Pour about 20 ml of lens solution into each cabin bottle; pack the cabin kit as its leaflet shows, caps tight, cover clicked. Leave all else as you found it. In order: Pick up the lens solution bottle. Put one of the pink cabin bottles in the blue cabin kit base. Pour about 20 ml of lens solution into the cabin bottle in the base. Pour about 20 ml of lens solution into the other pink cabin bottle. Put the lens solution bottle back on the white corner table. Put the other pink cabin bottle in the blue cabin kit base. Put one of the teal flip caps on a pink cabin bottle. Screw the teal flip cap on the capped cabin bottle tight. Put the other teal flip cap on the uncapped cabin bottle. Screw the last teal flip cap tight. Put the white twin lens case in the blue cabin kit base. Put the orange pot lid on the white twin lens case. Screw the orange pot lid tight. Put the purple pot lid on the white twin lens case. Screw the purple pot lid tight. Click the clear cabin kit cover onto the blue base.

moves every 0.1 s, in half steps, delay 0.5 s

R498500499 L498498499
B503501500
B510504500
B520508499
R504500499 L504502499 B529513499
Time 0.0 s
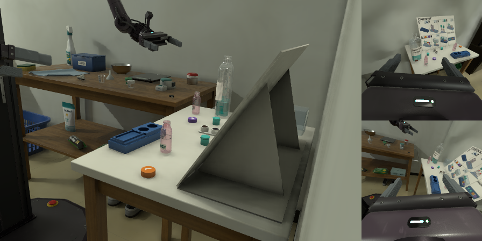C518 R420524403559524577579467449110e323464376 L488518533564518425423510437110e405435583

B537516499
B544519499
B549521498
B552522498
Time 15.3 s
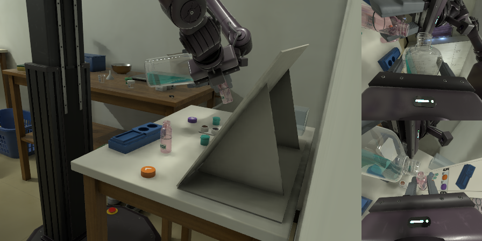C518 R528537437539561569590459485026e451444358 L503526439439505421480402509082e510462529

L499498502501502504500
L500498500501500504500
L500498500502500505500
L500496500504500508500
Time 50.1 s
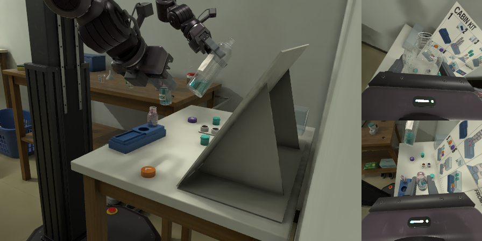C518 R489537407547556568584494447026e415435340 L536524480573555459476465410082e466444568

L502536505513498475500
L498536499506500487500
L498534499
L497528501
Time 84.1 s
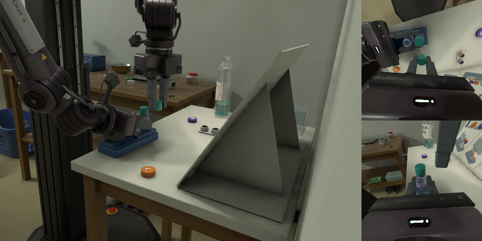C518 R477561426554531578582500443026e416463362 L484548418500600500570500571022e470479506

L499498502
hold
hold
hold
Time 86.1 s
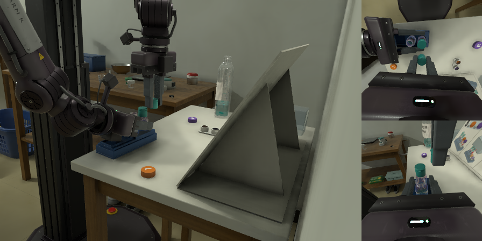C518 R476561423554531578582500443038e415463361 L483547418500600500561500579022e469479507

R499500502501500498462
hold
hold
hold
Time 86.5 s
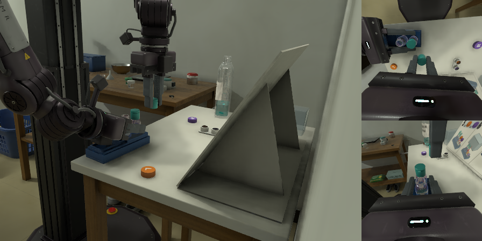C518 R473561418554531578582500443038e413462359 L483547418500600500561500579022e469479507

hold
hold
hold
hold
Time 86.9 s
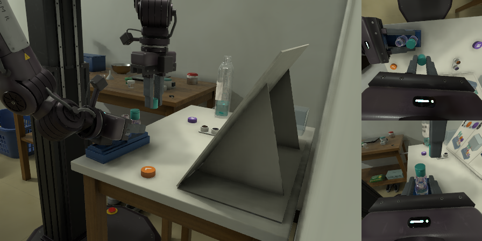C518 R473561418554531578582500443033e412462360 L483547418500600500561500579022e469479507

R506498513
R513498524
R520498532
R524500536
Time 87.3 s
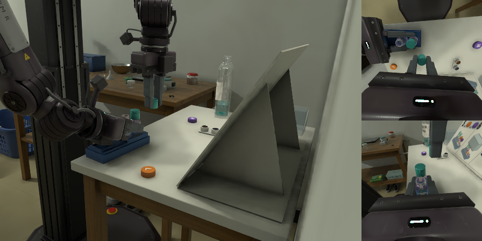C518 R473561418554531578582500443026e412462360 L483547418500600500561500579022e469479507

R521498537
R520498534
R519498530
R515498524500500500512
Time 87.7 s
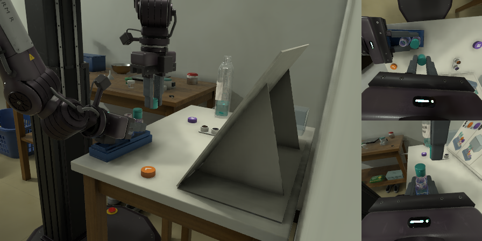C518 R474561421554531578582500443026e413462360 L483547418500600500561500579022e469479507

R508498513
hold
hold
hold
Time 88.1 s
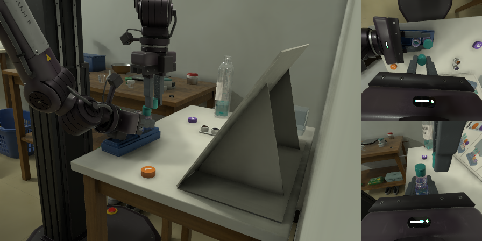C518 R479561428554531578582500443026e416464363 L483547418500600500561500579022e469479507

hold
hold
R496492499
R491486490
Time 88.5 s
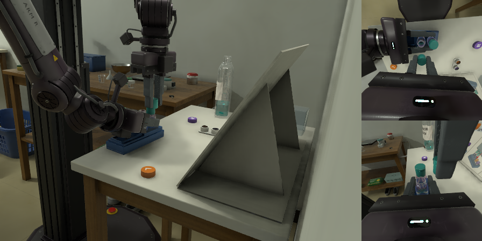C518 R481561431554530579582500443038e418465364 L483547418500600500561500579022e469479507

R483488477
R476496471
R479504474
R486510485
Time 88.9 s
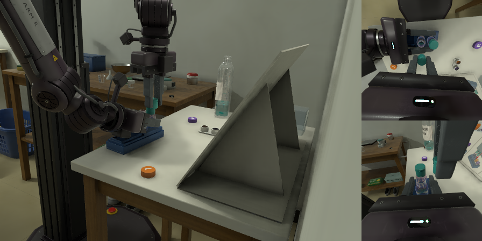C518 R481561431554530579582500443038e418465364 L483547418500600500561500579022e469479507

R494508494
hold
hold
R499498502497500501462
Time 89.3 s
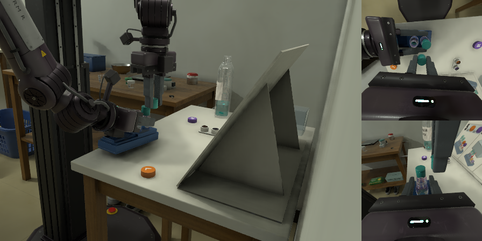C518 R477559425554530579582500443038e415462360 L483547418500600500561500579022e469479507

hold
R499498502500500500500
hold
hold
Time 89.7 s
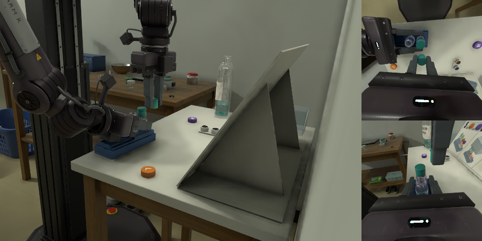C518 R476561423554530579582500443038e414463361 L483547418500600500561500579022e469479507

hold
hold
hold
R499500502500500500536
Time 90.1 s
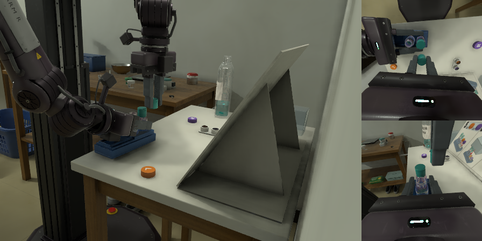C518 R476560423554531578582500443027e414463361 L483547418500600501561500579022e469479507

hold
hold
hold
hold
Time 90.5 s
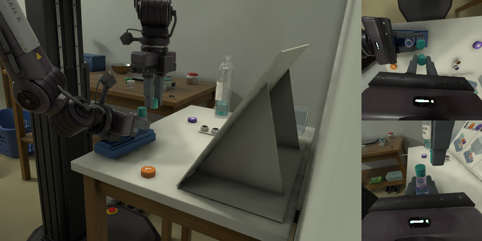C518 R476560423554531578582500443026e414463361 L483547418500600500561500579022e469479507

hold
hold
hold
hold
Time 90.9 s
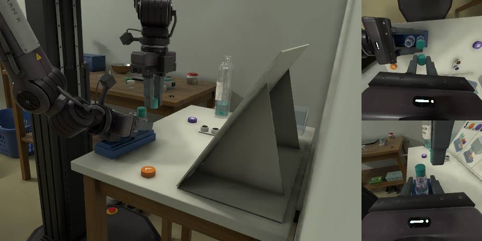C518 R476561423554530579582500443059e414463361 L483547418500600500561500579022e469479507

R499494504
R499490504
R501486503
R499484502
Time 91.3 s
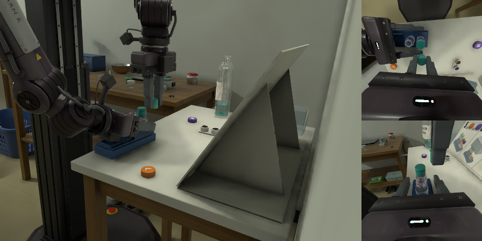C518 R476561423554530579582500443062e414463361 L483547418500600500561500579022e469479507

R499484504
R499488502
hold
hold
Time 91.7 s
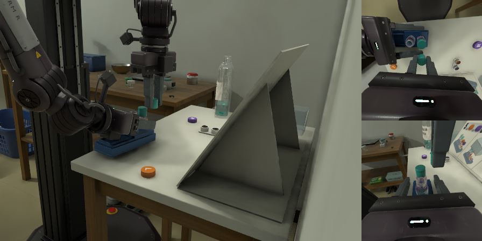C518 R476559424554530579582500443062e414462360 L483547418500600500561500579022e469479507

R501498504
hold
hold
hold
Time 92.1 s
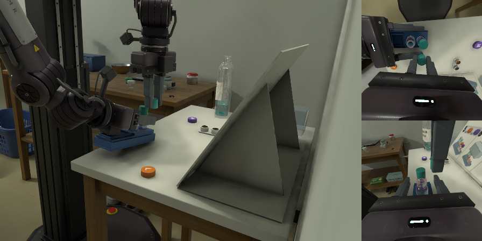C518 R476557423554530578582500443062e414460358 L483547418500600500561500579022e469479507

hold
hold
hold
R499506502498500499473
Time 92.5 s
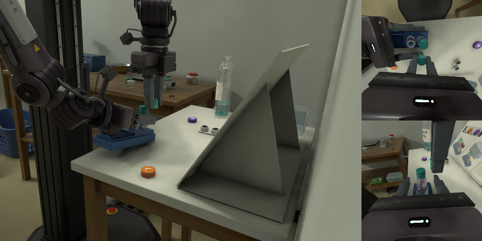C518 R476556424554530579582500443062e414460358 L483547418500600500561500579022e469479507

R499512502
R499514502
R499512502
R499510502
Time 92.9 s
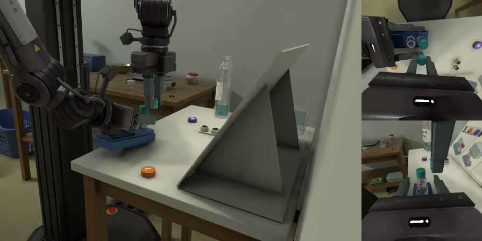C518 R476556424554530579582500443062e414460358 L483547418500600500561500579022e469479507

R497508501499500502500
R499508502496500505500
R499510504492500506500
R499510502490500505500
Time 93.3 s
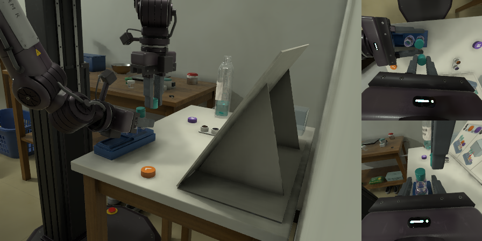C518 R476559424554531578582500443044e414461359 L483547418500600500561500579022e469479507

R499510502492500506500
R499510502492500506500
R497514501492500506500
R496514499492500506500
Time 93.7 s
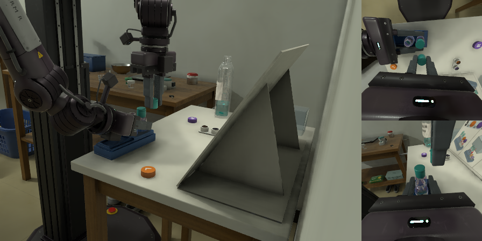C518 R476561424553533578582500443035e415462360 L483547418500600500561500579022e469479507

R494514498492500506500
R494514498492500506500
R494514498492500506500
R494514498492500506500
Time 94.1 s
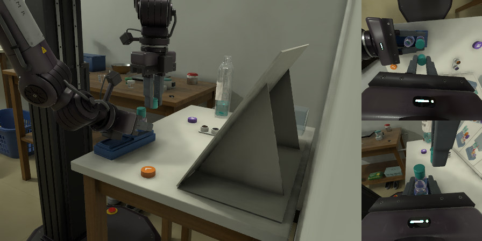C518 R477562424552539576582500443035e416461359 L483547418500600500561500579022e469479507

R494514500492500506500
R494514500491500507500
R494514498491500507500
hold
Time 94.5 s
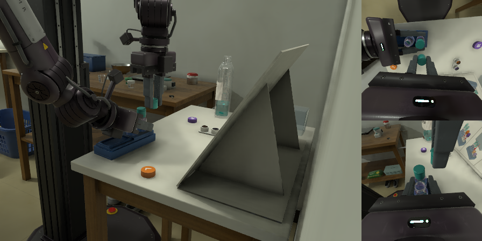C518 R477562424551542575582500443035e417460358 L483547418500600500561500579022e469479507

hold
R494510498497500503500
R494504498497500501500
R496500501500500500500
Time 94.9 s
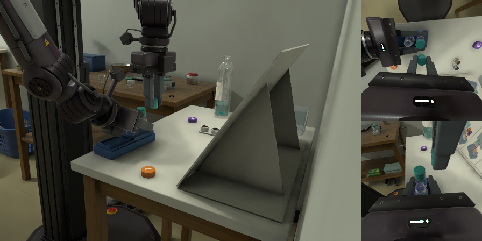C518 R477562424550545574583500444035e417459356 L483547418500600500561500579022e469479507

R497496501503500499500
R499494504
R499496504
hold
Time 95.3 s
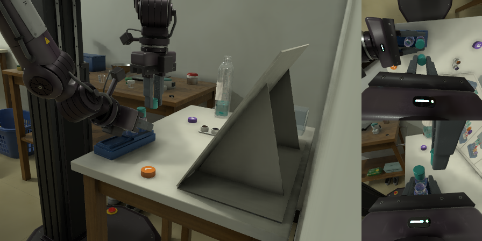C518 R477562424550546573583500444035e417458356 L483547418500600500561500579022e469479507

hold
R494496494501500498503
R488494485503500497500
R482498479508500494500
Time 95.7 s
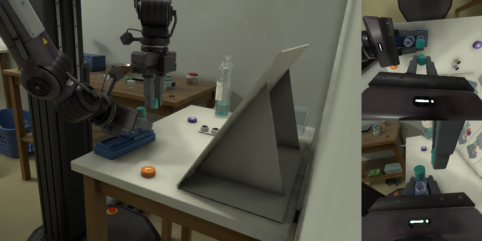C518 R476562424550545574583500444035e417458356 L483547418500600500561500579022e469480507

R479500476511500493500
R482500479506498494500
R486502485503498497500
R494500492
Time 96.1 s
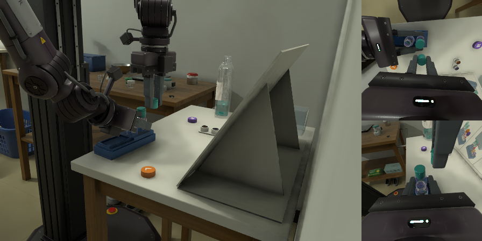C518 R476561423551544574583500444035e416458355 L483547418500600500561500579022e469479507

hold
hold
R499500504500500500462
hold
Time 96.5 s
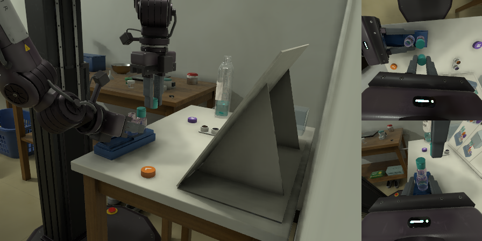C518 R472561418552537577583500444038e413459356 L483547418500600500561500579022e469479507

hold
hold
hold
hold
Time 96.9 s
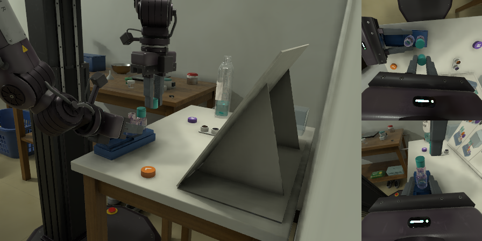C518 R471561417552537577583500444038e413459356 L483547418500600500561500579022e469479507

hold
hold
R507500511
R512500521
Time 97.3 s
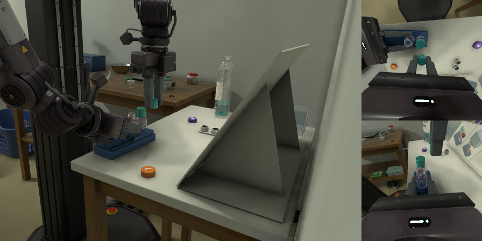C518 R471561417552537577583500444026e413459356 L483547418500600500561500579022e469479507

R517500529
R519500532
R517500529
R514500522
